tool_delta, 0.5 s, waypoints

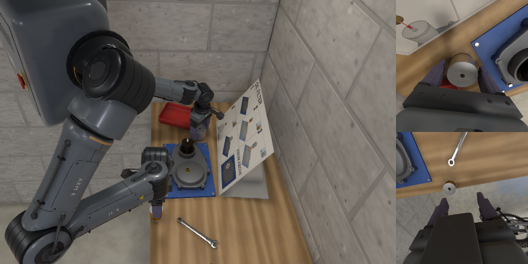R -68 878 582, 0 100 0, 10 0 -100, 70. L 76 992 1041, 0 100 0, -63 0 -78, 76. Base. Camera 1879, 5 69 72, 100 -7 0

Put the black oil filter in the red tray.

L510534420500500500492 B500500500
